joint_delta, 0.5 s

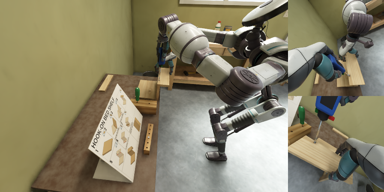R joints 120 37 -87 121 54 -88 85, 683 -11 162, 0 2 -100, 100 -1 0, 78, tips 22 7 153, 30 106 155, 6 106 154. L joints 130 48 -77 100 109 -73 -19, 714 106 342, 2 2 -100, -28 96 1, 35, tips 23 -29 153, 30 -85 154, 6 -83 154. Torso joints 370. Base. Camera 718 1018 727, 9 -78 -62, -99 -13 1

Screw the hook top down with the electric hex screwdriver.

R498499499495505502497485t504550490i500468495m500482497 L494500498498500502492485t504454482i500530489m500512495 B500500500
